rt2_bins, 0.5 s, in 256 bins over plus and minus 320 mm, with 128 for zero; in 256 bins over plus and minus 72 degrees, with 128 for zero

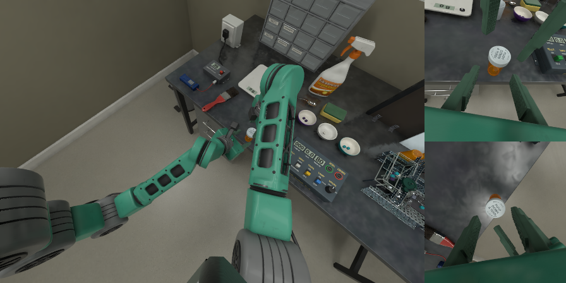R 544 101 104, 0 0 -100, -67 -74 0, 58. L 503 110 62, 79 -16 -59, -20 -98 0, 58. Base. Camera 240 40 615, 26 26 -93, 70 -71 0

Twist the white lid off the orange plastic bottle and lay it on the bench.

0 128 128 125 128 128 128 112 128 128 125 128 128 128 113 128 128 128
